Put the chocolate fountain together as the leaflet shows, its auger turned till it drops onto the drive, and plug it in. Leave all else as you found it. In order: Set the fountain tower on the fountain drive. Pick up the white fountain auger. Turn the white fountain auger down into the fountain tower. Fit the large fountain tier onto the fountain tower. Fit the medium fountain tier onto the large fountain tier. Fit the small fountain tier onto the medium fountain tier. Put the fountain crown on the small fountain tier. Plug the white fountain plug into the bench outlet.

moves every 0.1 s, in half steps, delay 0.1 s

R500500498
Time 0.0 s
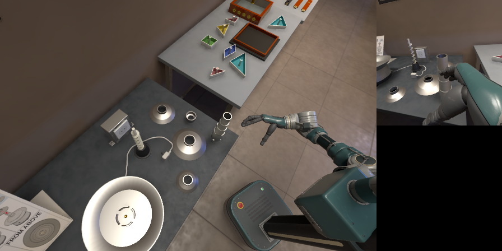C563 R590675330438566457428475565096t515488623i521606624m504606625r487607622l472604602e689712358

R500496498
R498490496e500490500
R498480496e500482500
R498472496e502472498
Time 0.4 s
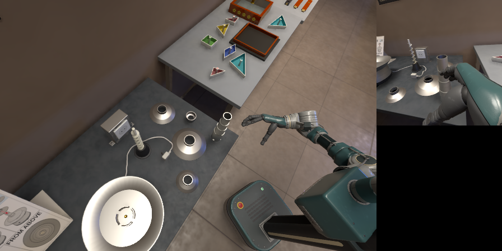C563 R590674330438565457428475565096t515488623i521606624m504606625r487607622l472604602e689711358

R500462498e504464498
R500454498e502456500
R500448498e498452504
R498450498e498452504
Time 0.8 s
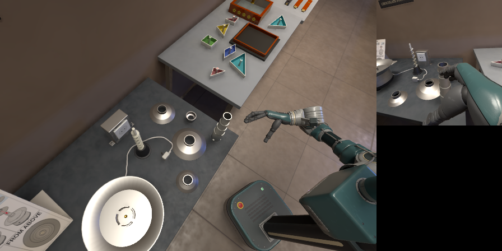C563 R590665330438565457428475565096t515488623i521606624m504606625r487607622l472604602e689703358

R498454498e500454502
R500456496e500458500
R500460496e502462498
R498460496e502460498
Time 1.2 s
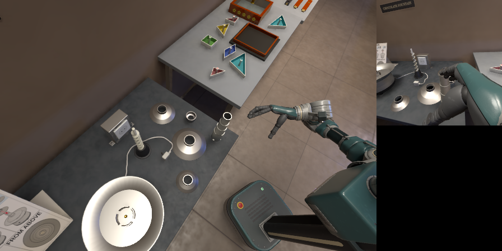C563 R590655330438565457428475565096t515488623i521606624m504606625r487607622l472604602e688693359

R498458498e502458500
R500458498e502460500
R500460498e502462500
R500462496e502462498
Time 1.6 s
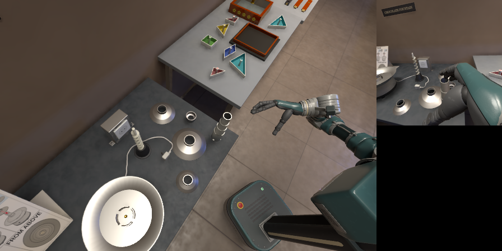C563 R590646330438565457428475565096t515488623i521606624m504606625r487607622l472604602e688684359

R498458496e502458500
R498458496e502458498
R498458498e502458498
R500456498e502458500
